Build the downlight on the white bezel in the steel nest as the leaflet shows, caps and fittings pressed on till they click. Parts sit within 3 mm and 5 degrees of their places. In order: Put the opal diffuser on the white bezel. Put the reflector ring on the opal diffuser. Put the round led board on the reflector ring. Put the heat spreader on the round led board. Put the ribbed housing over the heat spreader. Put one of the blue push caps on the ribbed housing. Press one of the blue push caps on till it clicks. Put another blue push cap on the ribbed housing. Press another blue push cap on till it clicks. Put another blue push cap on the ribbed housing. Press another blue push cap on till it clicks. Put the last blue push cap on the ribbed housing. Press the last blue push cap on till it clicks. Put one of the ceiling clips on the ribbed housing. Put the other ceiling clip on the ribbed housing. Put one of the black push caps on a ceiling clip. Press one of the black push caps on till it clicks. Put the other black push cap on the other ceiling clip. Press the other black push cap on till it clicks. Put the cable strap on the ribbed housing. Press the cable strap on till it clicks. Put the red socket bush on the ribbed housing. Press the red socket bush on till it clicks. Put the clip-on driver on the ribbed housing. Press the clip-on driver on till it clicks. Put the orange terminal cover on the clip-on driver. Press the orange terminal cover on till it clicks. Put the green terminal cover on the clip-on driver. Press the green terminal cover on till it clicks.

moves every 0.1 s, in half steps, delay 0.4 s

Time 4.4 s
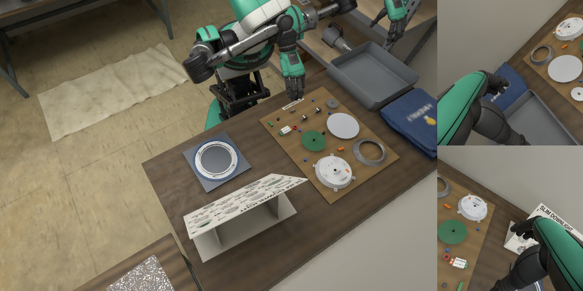C560 R560681421500600500536500407096t515488623i521606624m504606625r487607622l472604602e474669434 L660678487500600500464500593090t515512623i519394624m504420621r487412622l472404606e647692564

Lm500501495l500500488
Lr500500498l501500498
Ri499500500m500496500 Lr500499496l501500498
Ri497500500m500476497r500484501l500495502 Lr500500498l500499497
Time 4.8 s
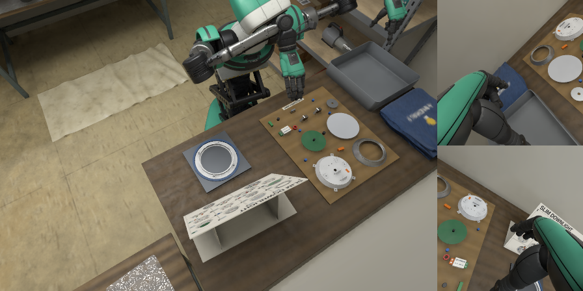C560 R560681421500600500536500407096t515488623i521606624m504606625r487607622l472604602e474669434 L660678487500600500464500593071t515512623i515396624m506456579r490460571l478461565e647692564

Ri496500500m501449480r500456492l502471507 Lr500500498l500500498
Ri495500500m502445456r502438465l506442491 Lr500500499l500500499
Rm502465456r503451448l507441464
Rm501487472r503477457l505466455
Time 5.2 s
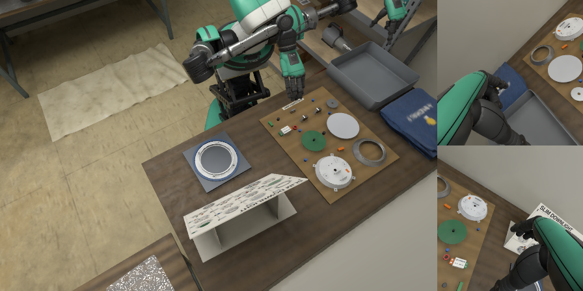C560 R560681421500600500536500407096t515488623i520606624m504599625r487604622l472603603e474669434 L660678487500600500464500593071t515512623i515396624m506456575r490460567l479461561e647692564

Rr501496479l501493467
Rm500499495l500501486
Rr500501496l501500495
Rm500500497l500499497
